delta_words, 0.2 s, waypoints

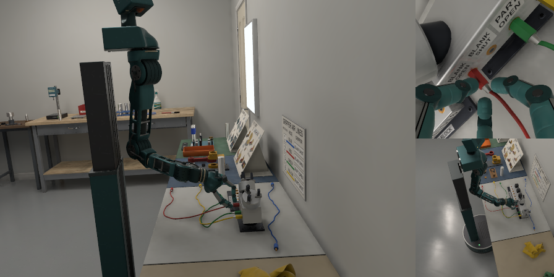R 64 572 1410, 58 81 2, -80 58 -17, 19, tips 0 -18 152, 15 9 153, -16 9 153. Base. Camera 646, -1 20 98, 100 6 0

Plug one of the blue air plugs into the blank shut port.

R left 10 up 30 near 10 tipright 1 open 1t500500500i501501500m500500500 B500500500
